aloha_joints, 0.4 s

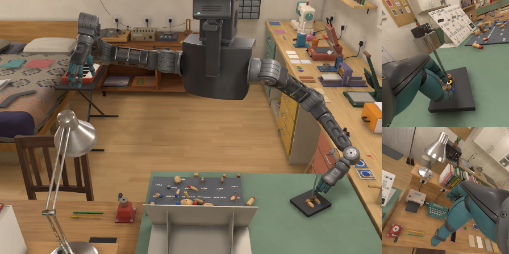R joints 107 79 -67 103 -93 95 -157, 478 -435 610, 0 0 -100, 100 0 0, 96, tips 15 -12 123, 21 106 124, 4 106 125, -13 107 122. L joints -45 39 38 84 113 -67 -80, 241 554 63, 9 -33 -94, -88 42 -23, 12, tips 15 -28 124, 15 -66 126, 6 -43 74, -10 -40 66. Torso joints 760. Base. Camera 1619 342 1186, -82 -24 -52, -28 96 0
[-0.779, 0.680, 0.657, 1.461, 1.971, -1.171, -1.389, 0.13, 0.015, -0.028, 0.124, 0.015, -0.066, 0.126, 0.006, -0.043, 0.074, -0.010, -0.040, 0.066, 1.869, 1.373, -1.161, 1.797, -1.620, 1.653, -2.732, 1.00, 0.015, -0.012, 0.123, 0.021, 0.106, 0.124, 0.004, 0.106, 0.125, -0.013, 0.107, 0.122, 0.760, 0.000, 0.000, 0.000]

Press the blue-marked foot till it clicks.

[-0.762, 0.679, 0.641, 1.442, 1.966, -1.169, -1.401, 0.13, 0.015, -0.027, 0.124, 0.015, -0.066, 0.126, 0.006, -0.043, 0.074, -0.010, -0.040, 0.065, 1.869, 1.373, -1.161, 1.797, -1.620, 1.653, -2.732, 1.00, 0.015, -0.012, 0.123, 0.021, 0.106, 0.124, 0.004, 0.106, 0.125, -0.013, 0.107, 0.122, 0.760, 0.000, 0.000, 0.000]
